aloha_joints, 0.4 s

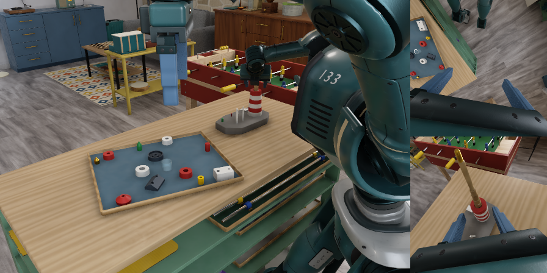R joints 91 120 -103 121 39 -90 -77, 188 -665 178, -10 -70 -70, -99 13 1, 60. L joints 148 35 -115 96 -44 98 -126, 383 163 452, 0 0 -100, 0 100 0, 110. Torso joints 429. Base. Camera 308 679 622, 6 -89 -45, -100 -6 -1
[2.581, 0.613, -2.007, 1.677, -0.769, 1.713, -2.203, 1.00, 1.586, 2.090, -1.791, 2.111, 0.680, -1.571, -1.340, 0.54, 0.429, 0.000, 0.000, 0.000]

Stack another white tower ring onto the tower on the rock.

[2.582, 0.613, -2.007, 1.675, -0.768, 1.714, -2.204, 1.00, 1.608, 2.094, -1.785, 2.127, 0.684, -1.603, -1.352, 0.54, 0.428, 0.000, 0.000, 0.000]
